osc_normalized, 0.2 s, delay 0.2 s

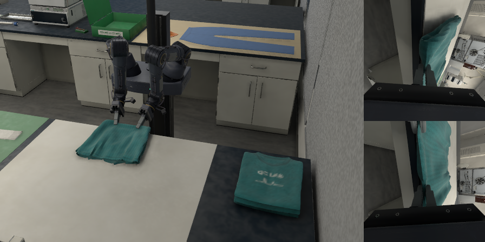R 463 -62 20, 85 20 -49, 50 0 87, 7. L 465 73 20, 85 -22 -49, 50 -1 87, 5. Base. Camera 2052 734 1128, -82 -21 -53, -25 97 0

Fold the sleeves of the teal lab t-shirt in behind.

[0.031, 0.000, 0.065, 0.000, 0.008, 0.000, 0.90, 0.029, 0.000, 0.067, 0.000, 0.000, 0.000, 1.00, 0.000, 0.000, 0.000]
